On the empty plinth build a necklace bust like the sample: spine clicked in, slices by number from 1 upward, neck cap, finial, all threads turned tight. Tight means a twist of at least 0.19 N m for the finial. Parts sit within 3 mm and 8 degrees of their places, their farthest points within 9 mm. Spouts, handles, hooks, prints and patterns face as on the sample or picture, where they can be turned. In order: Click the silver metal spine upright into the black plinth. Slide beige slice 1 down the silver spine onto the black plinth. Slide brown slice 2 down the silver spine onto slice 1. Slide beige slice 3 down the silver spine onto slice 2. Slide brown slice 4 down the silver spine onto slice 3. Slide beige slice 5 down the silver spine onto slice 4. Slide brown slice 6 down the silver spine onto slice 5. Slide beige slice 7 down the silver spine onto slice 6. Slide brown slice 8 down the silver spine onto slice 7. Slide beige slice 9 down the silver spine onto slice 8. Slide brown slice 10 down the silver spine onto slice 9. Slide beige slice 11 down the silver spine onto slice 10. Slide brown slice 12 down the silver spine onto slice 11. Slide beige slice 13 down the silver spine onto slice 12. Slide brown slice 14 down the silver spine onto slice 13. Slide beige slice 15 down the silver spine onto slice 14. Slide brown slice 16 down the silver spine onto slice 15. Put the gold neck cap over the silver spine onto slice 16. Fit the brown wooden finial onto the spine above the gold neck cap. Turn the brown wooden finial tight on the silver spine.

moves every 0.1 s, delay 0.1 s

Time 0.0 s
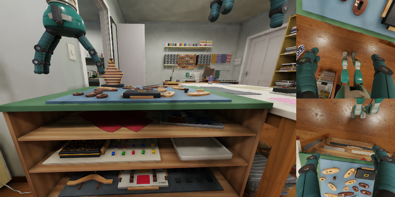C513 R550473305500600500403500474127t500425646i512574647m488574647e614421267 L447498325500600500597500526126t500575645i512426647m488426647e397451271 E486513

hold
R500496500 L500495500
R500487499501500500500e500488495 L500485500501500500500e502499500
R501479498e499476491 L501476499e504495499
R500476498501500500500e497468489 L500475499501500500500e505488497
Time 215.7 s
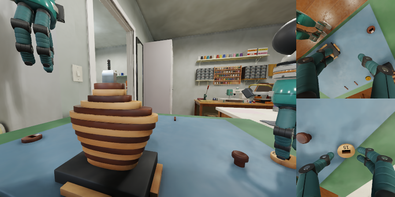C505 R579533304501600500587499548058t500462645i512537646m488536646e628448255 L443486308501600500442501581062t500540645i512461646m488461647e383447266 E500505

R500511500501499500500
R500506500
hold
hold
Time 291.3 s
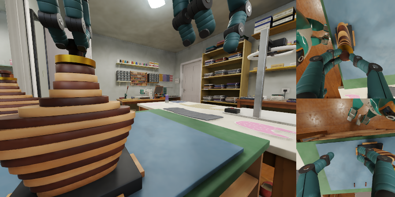C505 R525483286500600501411500454058t500462645i512537646m488537647e598436280 L475484290501600500473500596015t500516644i512484646m488484646e403424269 E500505

L500501500500514500500
L499501500500509500500
L499500500500504500500
hold
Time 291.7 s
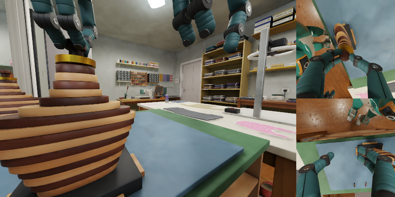C505 R525483286500600500411500454058t500462645i512537646m488537647e598436280 L475484290501600499489501599015t500516644i512484646m488484646e403426270 E500505

hold
L500501500500506500500
L500501500500511500500
L500500500500512500500
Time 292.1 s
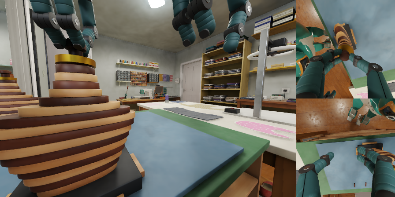C505 R525483286500600500411500454058t500462645i512537646m488537647e598436280 L475484290501600499493501600015t500516644i512484646m488484646e402426271 E500505

L500500500501513500500
L500501500501513500500
L500501500500512500500
L500500500500508500500
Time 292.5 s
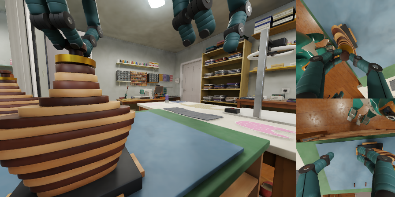C505 R525483286500600500411500454058t500462645i512537646m488537647e598436280 L475484290501600500511500599015t500516644i512484646m488484646e402427271 E500505

L500500500500500500500
hold
hold
hold
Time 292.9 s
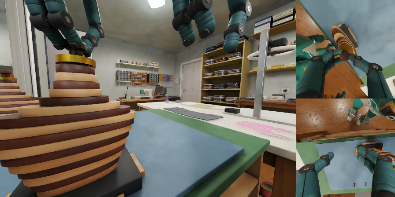C505 R525483286500600500411500454058t500462645i512537646m488537647e598436280 L475484290501600500514500599015t500516644i512484646m488484646e403427272 E500505

hold
Lt500472484m500522490
Lt500486494i500512495m500511496
Lt500501500i500500501m500500501
Lt500502500i500499500m500498500
Lt500502500i500498500m500497500
Lt500503499i500497499m500496499
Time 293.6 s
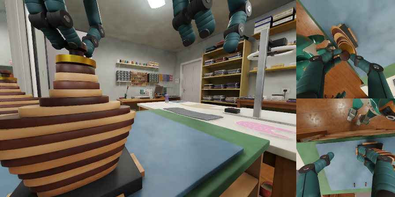C505 R525483286500600500411500454058t500462645i512537646m488537647e598436280 L475484290501600500514500599020t500519645i512482647m488482646e403427272 E500505

Lt500503500i500496500
Lm500497500
Li500498500
L500493500t500509501i500491500m500491501
L500481500t500510501
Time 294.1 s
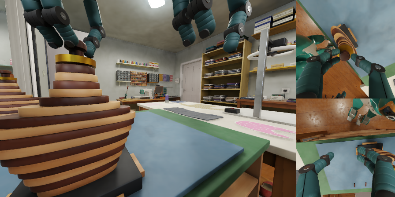C505 R525483286500600500411500454058t500462645i512537646m488537647e598436280 L475484290501600500514500599027t500522645i512478646m488478646e403427272 E500505

L492473496m500493500
L479471488
L464476479m500498500
L450483472t500501500
